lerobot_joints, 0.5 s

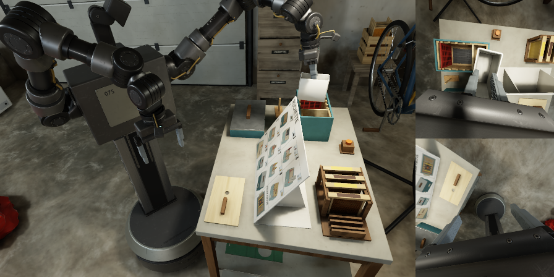R joints 149 -6 -133 101 -29 49 -158, 457 -10 310, 0 0 -100, 0 -100 0, 110. L joints -13 130 0 87 -65 30 -40, 443 659 318, 18 14 -97, 61 -79 0, 27. Torso joints 727. Base. Camera 1068 -163 846, -69 35 -64, 52 85 -10
{"right_j1.pos": 148.7, "right_j2.pos": -5.8, "right_j3.pos": -133.3, "right_j4.pos": 101.4, "right_j5.pos": -28.8, "right_j6.pos": 48.6, "right_j7.pos": -158.4, "right_grip.pos": 100, "left_j1.pos": -12.7, "left_j2.pos": 129.9, "left_j3.pos": 0.3, "left_j4.pos": 87.1, "left_j5.pos": -65.2, "left_j6.pos": 29.5, "left_j7.pos": -39.5, "left_grip.pos": 24, "t1.pos": 727.3, "forward.pos": 0.0, "left.pos": 0.0, "turn_left.pos": 0.0}

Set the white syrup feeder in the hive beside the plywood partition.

{"right_j1.pos": 148.7, "right_j2.pos": -5.8, "right_j3.pos": -133.3, "right_j4.pos": 101.5, "right_j5.pos": -28.8, "right_j6.pos": 48.6, "right_j7.pos": -158.5, "right_grip.pos": 100, "left_j1.pos": -21.0, "left_j2.pos": 124.6, "left_j3.pos": 1.0, "left_j4.pos": 84.8, "left_j5.pos": -60.4, "left_j6.pos": 22.3, "left_j7.pos": -31.5, "left_grip.pos": 27, "t1.pos": 727.4, "forward.pos": -0.1, "left.pos": 0.0, "turn_left.pos": 0.0}
